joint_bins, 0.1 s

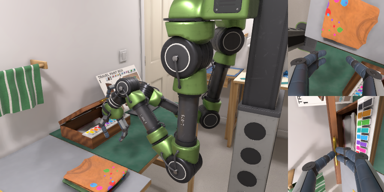R joints -38 3 117 -64 -43 -129, 600 9 229, 83 0 -56, -56 0 -83, 0, tips 0 -10 145, 12 8 145, -12 8 146. L joints -6 -7 146 -13 -101 -166, 394 217 162, 0 0 -100, 96 26 0, 49, tips 0 34 145, 12 -32 146, -12 -33 147. Torso joints 585. Base. Camera -173 839 640, 52 -78 -34, -84 -55 -2

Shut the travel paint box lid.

126 123 125 113 131 145 0 128 128 128 128 128 128 128 128 128 128 128 128 128 128 128 101 128 128 128 128 128 128 128 128 128 128 128 128 128
